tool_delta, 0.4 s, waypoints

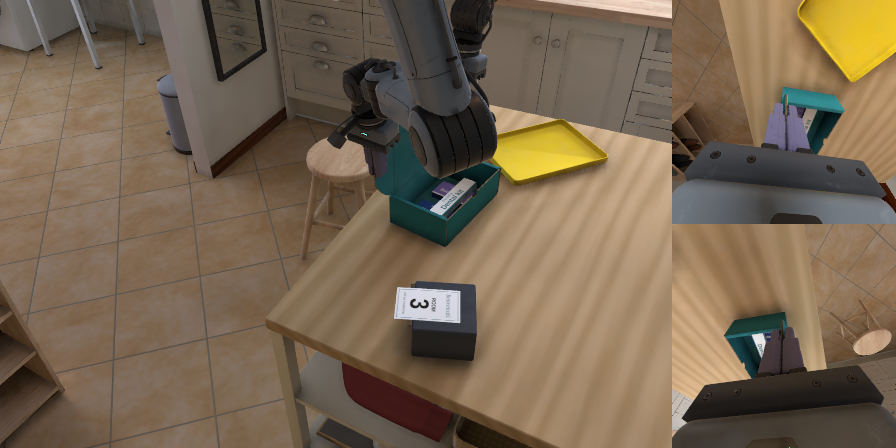R 37 730 1038, 9 99 11, -78 0 63, 6. L 233 730 1274, -9 99 -10, 76 0 -65, 6. Base. Camera 904, -4 64 76, 100 7 0

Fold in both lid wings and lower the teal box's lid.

R500487500496500472498 L499513500504500527498 B500500500
